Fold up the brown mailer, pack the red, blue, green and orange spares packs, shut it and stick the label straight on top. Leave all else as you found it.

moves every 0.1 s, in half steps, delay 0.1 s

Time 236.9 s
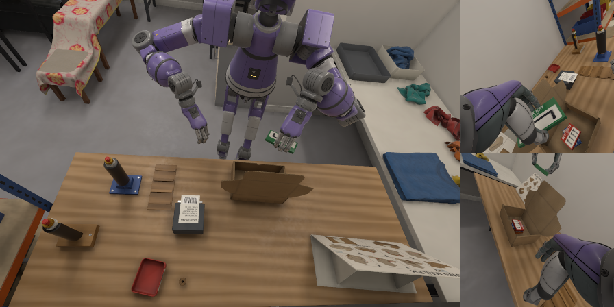C556 R491684396500600500561500421068t515505624i521588625m504588625r488588622e430641472 L566647367500600500546500589045t515485624i521425625m504424625r488424622e640641406

B489526524
B491523521
B492518517
B494514514
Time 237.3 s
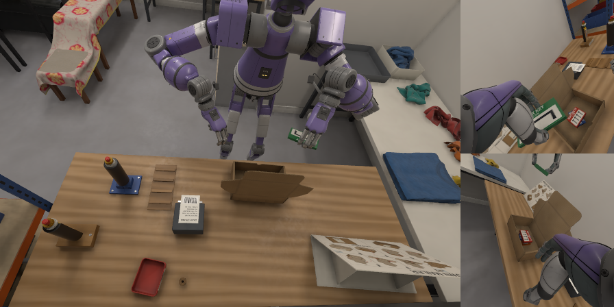C556 R508684396500600500567500425068t515505624i521588625m504588625r488588622e441641467 L585647372500600500540500592045t515485624i521425625m504424625r488424622e655641415

B496509509
hold
hold
hold
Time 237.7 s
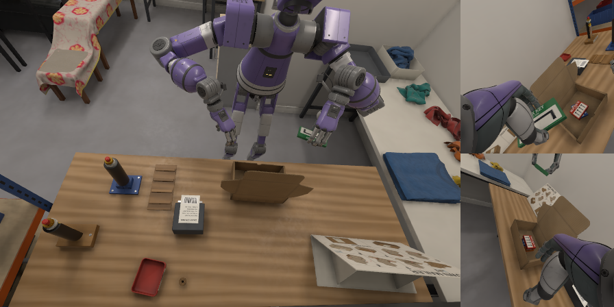C556 R513684396500600500568500427068t515505624i521588625m504588625r488588622e444641466 L591647374500600500538500593045t515485624i521425625m504424625r488424622e658641417

hold
hold
L478536491500494500500
L454572482500488500500
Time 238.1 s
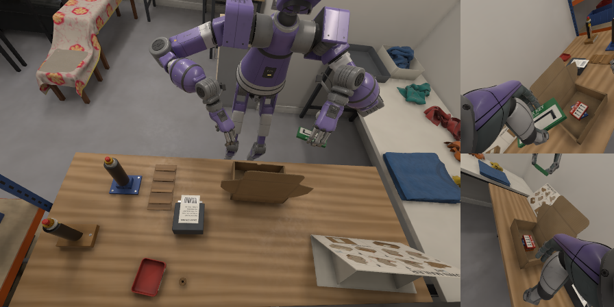C556 R512684396500600500568500427068t515505624i521588625m504588625r488588622e443641466 L590647373500600499537501593045t515485624i521425625m504424625r488424622e657642417

L442590479500484500500
L443590477500484500500
L444588479498486501500
L444588479498486501500
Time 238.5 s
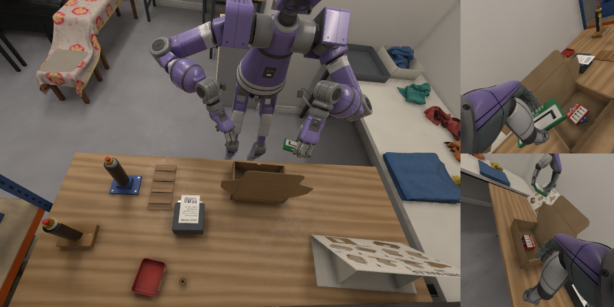C556 R512685396500600500568500427068t515505624i521588625m504588625r488588622e443641466 L580663369500600500528500596045t515485624i521425625m504424625r488424622e650649416

L444588479497484500500
L444588479499484498500
L444588479500484500500
L445588476498484501500e445530503
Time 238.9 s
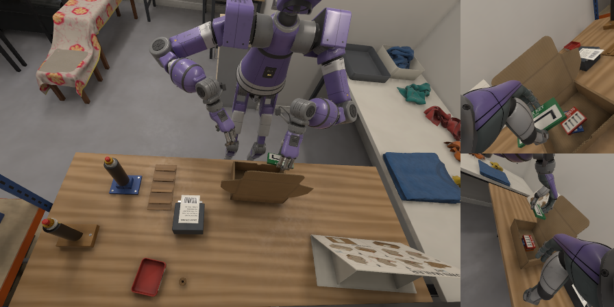C556 R512684396500600500568500427068t515505624i521588625m504588625r488588622e443641466 L567684364500600500516500599045t515485624i521425625m504424625r488424622e635661417

L445588476498484501500
L447584479498486501500
L466552488
L489518496
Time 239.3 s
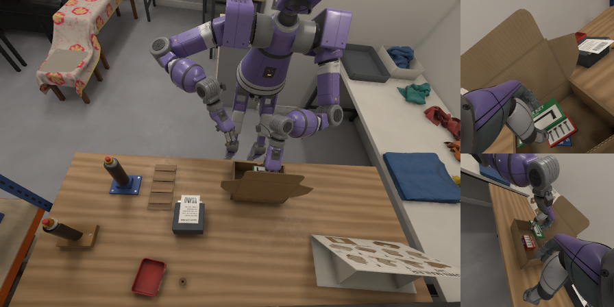C556 R512685396500600500568500427068t515505624i521588625m504588625r488588622e443641466 L555702360500600500506500600045t515485624i521425625m504424625r488424622e624666418

hold
L503500500500498500500
hold
hold
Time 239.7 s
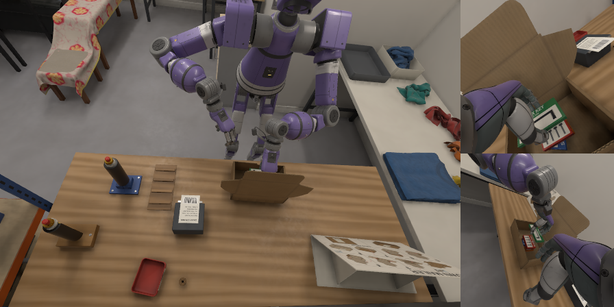C556 R513684396500600500568500427068t515505624i521588625m504588625r488588622e443641466 L555703360500600499505501600045t515485624i521425625m504424625r488424622e624666418

hold
hold
L499500498
hold
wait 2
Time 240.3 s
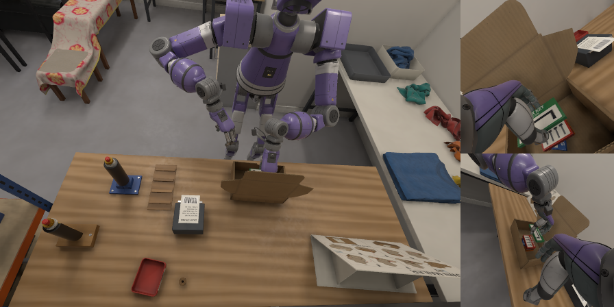C556 R512684396500600500568500427068t515505624i521588625m504588625r488588622e443641466 L555703359500600499505501600045t515485624i521425625m504424625r488424622e624666418

L500526500
L499552498
L500568500
L500562500
